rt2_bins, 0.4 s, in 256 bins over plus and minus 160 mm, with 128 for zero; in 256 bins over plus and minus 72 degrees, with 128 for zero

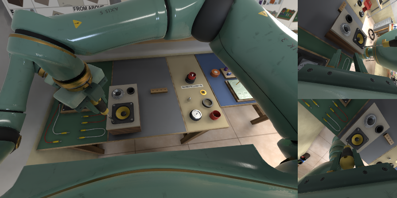R 304 141 280, 0 0 -100, 86 -51 0, 31. L 445 267 186, -25 -70 -67, -83 -20 52, 40. Base. Head -5 59. Camera 126 -5 597, 51 -4 -86, -9 -100 0

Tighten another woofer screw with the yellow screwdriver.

0 126 128 128 128 128 219 253 128 128 128 128 128 128 163 128 128 128 128 128
